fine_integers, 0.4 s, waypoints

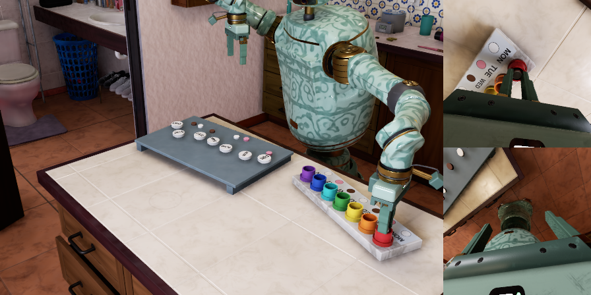R 354 -97 224, 0 0 -100, 0 -100 0, 110. L 341 770 70, 0 0 -100, 84 55 0, 18. Base. Camera 974 1478 701, -30 -84 -44, -94 34 -1
35448,-9665,22444,31408,9,-32,11000,34058,76964,7023,-14926,-27626,-2,1751,0,0,0

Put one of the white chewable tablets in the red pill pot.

35399,-9698,22479,31416,3,-23,11000,34142,76844,7081,-14951,-27706,64,1528,-6,16,-1
